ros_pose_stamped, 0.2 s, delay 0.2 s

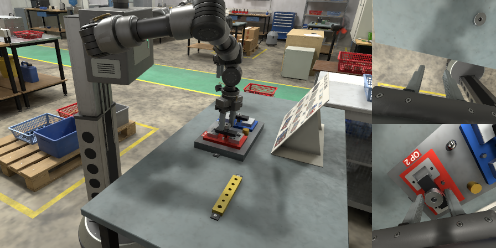R 524 -129 947, 0 0 -100, 65 76 -1, 46. L 459 431 1001, 0 0 -100, -31 -95 0, 40. Base. Camera 513 -1127 1422, -14 89 -44, 98 17 3
right_pose: {position: {x: 0.5235, y: -0.1289, z: 0.9472}, orientation: {x: -0.349, y: -0.937, z: 0.003, w: 0.001}}
right_gripper: {position: 0.0456}
left_pose: {position: {x: 0.4590, y: 0.4312, z: 1.0006}, orientation: {x: 0.987, y: -0.158, z: 0.000, w: 0.001}}
left_gripper: {position: 0.0405}
base: {forward: 0.0000, left: 0.0000, turn_left: 0.000}

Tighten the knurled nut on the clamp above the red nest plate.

right_pose: {position: {x: 0.5238, y: -0.1288, z: 0.9480}, orientation: {x: -0.350, y: -0.937, z: 0.003, w: 0.001}}
right_gripper: {position: 0.0015}
left_pose: {position: {x: 0.4590, y: 0.4310, z: 1.0008}, orientation: {x: 0.988, y: -0.157, z: 0.001, w: 0.000}}
